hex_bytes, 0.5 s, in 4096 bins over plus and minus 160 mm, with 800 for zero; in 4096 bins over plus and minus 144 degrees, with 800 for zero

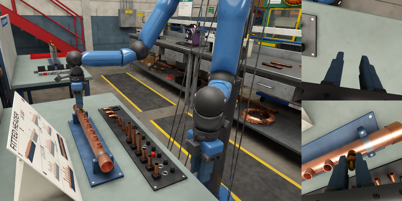R -339 436 980, 0 100 0, -22 0 97, 18. L 150 427 497, 0 100 0, 46 0 -89, 32. Base. Camera 555, 1 38 92, 100 -2 0

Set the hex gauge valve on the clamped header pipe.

7F6807841800800800FFF800800800800800800A81800800800
